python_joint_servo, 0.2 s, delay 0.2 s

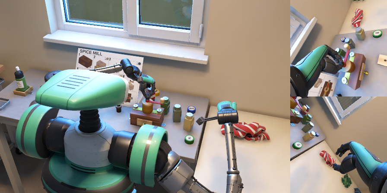R joints -22 56 51 132 63 -65 -6, 426 -419 253, 42 -20 -89, 89 29 35, 33, tips 15 23 124, 24 71 125, 6 71 125, -10 40 66, -21 39 60. L joints 97 23 -89 75 84 -55 10, 602 -19 181, 2 0 -100, -71 70 -2, 3, tips 15 -37 123, 23 -52 124, 6 -58 125, -10 -41 63, -21 -39 57. Torso joints 283. Base. Camera -642 -399 1064, 79 25 -57, 30 -95 0
right.servo_j([-0.391, 0.981, 0.897, 2.312, 1.102, -1.135, -0.097])
right.gripper.move(0.033)
right.move_thumb(0.015, 0.023, 0.124)
right.move_index(0.024, 0.071, 0.125)
right.move_middle(0.006, 0.071, 0.125)
right.move_ring(-0.010, 0.040, 0.066)
right.move_little(-0.021, 0.039, 0.060)
left.servo_j([1.686, 0.398, -1.557, 1.316, 1.469, -0.954, 0.172])
left.gripper.move(0.003)
left.move_thumb(0.015, -0.037, 0.123)
left.move_index(0.023, -0.052, 0.124)
left.move_middle(0.006, -0.058, 0.125)
left.move_ring(-0.010, -0.041, 0.063)
left.move_little(-0.021, -0.039, 0.057)
torso.move(0.283)
base.move(0.000, 0.000, 0.000)

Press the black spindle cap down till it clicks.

right.servo_j([-0.388, 0.987, 0.895, 2.308, 1.104, -1.134, -0.095])
right.move_index(0.024, 0.072, 0.125)
left.servo_j([1.683, 0.397, -1.551, 1.315, 1.465, -0.957, 0.170])
left.gripper.move(0.000)
left.move_thumb(0.015, -0.043, 0.122)
left.move_index(0.023, -0.051, 0.124)
left.move_middle(0.006, -0.053, 0.124)
left.move_little(-0.021, -0.039, 0.058)
